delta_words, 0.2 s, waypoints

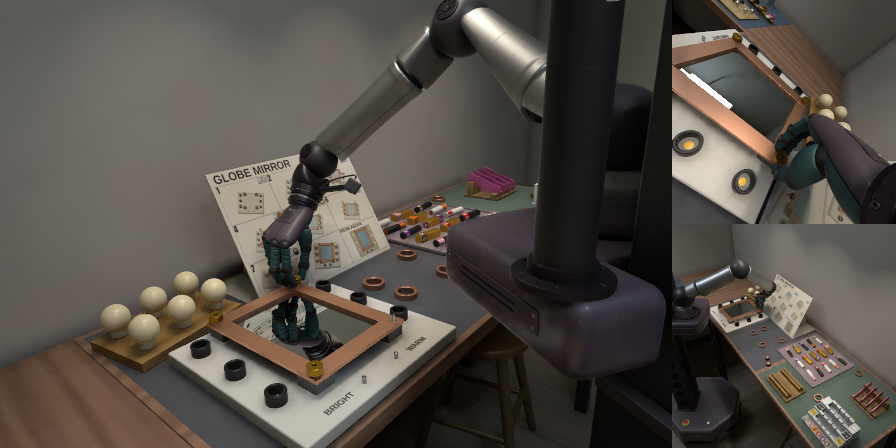R -100 373 839, 0 100 0, -60 0 -80, 19, tips 15 27 124, 24 61 125, 6 62 125, -10 40 66, -22 39 60. Base. Camera 436, -2 31 95, 100 6 0

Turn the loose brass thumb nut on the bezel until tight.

R right 1 away 1 cw 32 close 17t502520494i497489497m500492496r500501495l502501495 B500501500
